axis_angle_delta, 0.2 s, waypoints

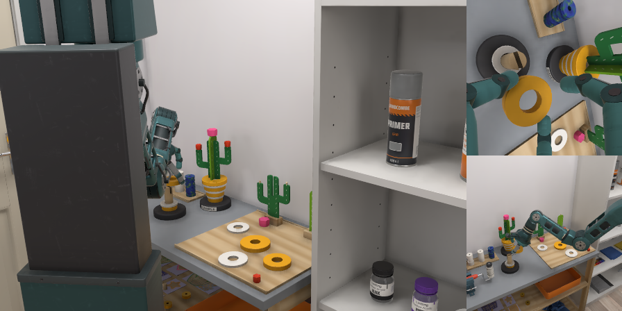R 643 36 157, 54 -23 -81, 4 -95 30, 60, tips 0 -43 152, 26 15 150, -37 21 152. Base. Camera -955 -389 724, 94 14 -30, 13 -99 -3

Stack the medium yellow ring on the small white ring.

position: 4.2 2.9 -2.3; rotation: 0.25 -0.34 0.91 0.7; gripper: 4.6; thumb: 0.0 0.9 -0.2; index: 0.0 0.0 0.0; middle: 1.3 -0.8 -0.3
base: 0.0 0.0 0.0
